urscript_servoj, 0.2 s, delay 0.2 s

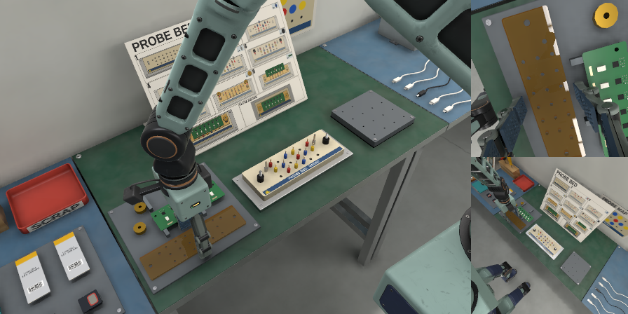R joints -31 50 9 104 -16 28 -42, 410 296 29, 0 0 -100, 100 5 -1, 70. Torso joints 426. Base. Camera -8 411 690, 61 -32 -72, -51 -86 -5
servoj([-0.5331, 0.8772, 0.1646, 1.8101, -0.2766, 0.4836, -0.7315])
rq_move(126)
set_torso([0.426])
set_base([0.000, 0.000, 0.0000])

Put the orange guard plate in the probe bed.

servoj([-0.5334, 0.8790, 0.1635, 1.8103, -0.2775, 0.4791, -0.7307])
rq_move(200)
